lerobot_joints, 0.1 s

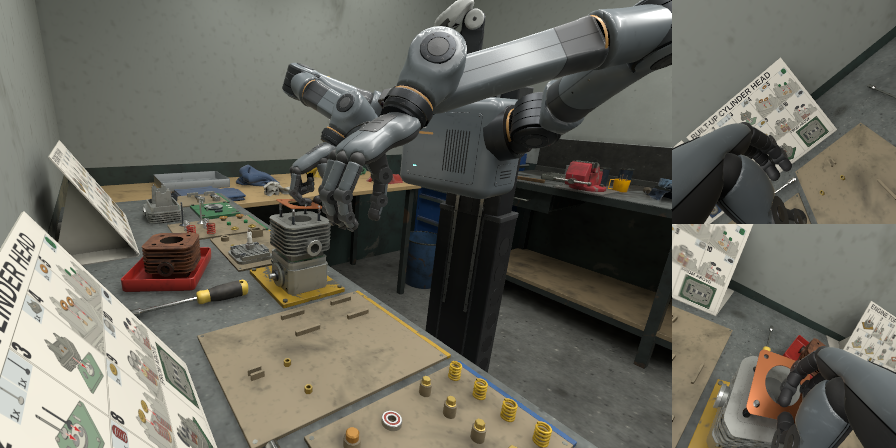R joints 100 59 -93 130 66 -84 123, 513 -48 180, -2 9 -100, 90 -44 -5, 0, tips 17 34 107, 25 55 109, 6 45 66, -13 42 58. L joints 119 79 -118 110 85 -44 52, 642 233 247, 0 0 -100, -99 11 0, 44, tips 17 -16 123, 26 -77 125, 6 -76 124, -15 -77 121. Torso joints 666. Base. Camera 977 583 379, -62 -73 -29, -77 64 4
{"right_j1.pos": 99.8, "right_j2.pos": 58.6, "right_j3.pos": -92.7, "right_j4.pos": 130.2, "right_j5.pos": 66.3, "right_j6.pos": -84.5, "right_j7.pos": 123.2, "right_grip.pos": 0, "right_thumb_x.pos": 16.6, "right_thumb_y.pos": 34.2, "right_thumb_z.pos": 107.5, "right_index_x.pos": 24.6, "right_index_y.pos": 54.6, "right_index_z.pos": 108.6, "right_middle_x.pos": 5.6, "right_middle_y.pos": 45.0, "right_middle_z.pos": 65.7, "right_ring_x.pos": -13.4, "right_ring_y.pos": 42.0, "right_ring_z.pos": 58.5, "left_j1.pos": 119.3, "left_j2.pos": 78.7, "left_j3.pos": -118.2, "left_j4.pos": 110.1, "left_j5.pos": 85.2, "left_j6.pos": -44.4, "left_j7.pos": 51.5, "left_grip.pos": 46, "left_thumb_x.pos": 17.3, "left_thumb_y.pos": -16.3, "left_thumb_z.pos": 123.4, "left_index_x.pos": 26.3, "left_index_y.pos": -76.9, "left_index_z.pos": 124.8, "left_middle_x.pos": 5.6, "left_middle_y.pos": -76.4, "left_middle_z.pos": 124.1, "left_ring_x.pos": -15.3, "left_ring_y.pos": -77.1, "left_ring_z.pos": 121.0, "t1.pos": 666.2, "forward.pos": 0.0, "left.pos": 0.0, "turn_left.pos": 0.0}

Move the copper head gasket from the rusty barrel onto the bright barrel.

{"right_j1.pos": 99.6, "right_j2.pos": 58.4, "right_j3.pos": -92.8, "right_j4.pos": 130.0, "right_j5.pos": 66.0, "right_j6.pos": -84.3, "right_j7.pos": 123.1, "right_grip.pos": 0, "right_thumb_x.pos": 17.4, "right_thumb_y.pos": 37.0, "right_thumb_z.pos": 106.2, "right_index_x.pos": 24.6, "right_index_y.pos": 51.2, "right_index_z.pos": 106.7, "right_middle_x.pos": 5.6, "right_middle_y.pos": 45.0, "right_middle_z.pos": 65.8, "right_ring_x.pos": -13.6, "right_ring_y.pos": 42.0, "right_ring_z.pos": 58.6, "left_j1.pos": 119.2, "left_j2.pos": 78.7, "left_j3.pos": -118.1, "left_j4.pos": 110.1, "left_j5.pos": 85.2, "left_j6.pos": -44.4, "left_j7.pos": 51.5, "left_grip.pos": 46, "left_thumb_x.pos": 17.3, "left_thumb_y.pos": -16.4, "left_thumb_z.pos": 123.4, "left_index_x.pos": 26.4, "left_index_y.pos": -76.9, "left_index_z.pos": 124.7, "left_middle_x.pos": 5.6, "left_middle_y.pos": -76.4, "left_middle_z.pos": 124.1, "left_ring_x.pos": -15.4, "left_ring_y.pos": -77.1, "left_ring_z.pos": 121.0, "t1.pos": 666.2, "forward.pos": -0.1, "left.pos": 0.0, "turn_left.pos": 0.0}
